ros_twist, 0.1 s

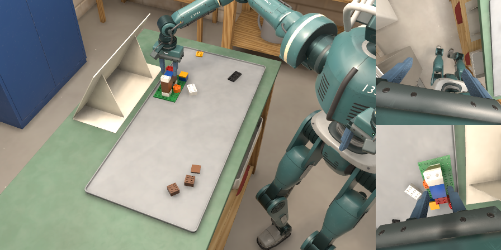R 303 -634 104, 1 1 -100, 59 -81 0, 41. L 296 192 404, 0 0 -100, 0 -100 0, 110. Base. Camera 908 391 1089, -38 -56 -74, -83 56 0

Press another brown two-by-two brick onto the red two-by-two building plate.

right_twist: {linear: {x: 0.030, y: 0.062, z: 0.113}, angular: {x: 0.00, y: 0.00, z: 0.00}}
right_gripper: {position: 0.041}
left_twist: {linear: {x: 0.000, y: 0.000, z: 0.000}, angular: {x: 0.00, y: 0.00, z: 0.00}}
left_gripper: {position: 0.110}
cmd_vel: {linear: {x: 0.000, y: 0.000}, angular: {z: 0.00}}
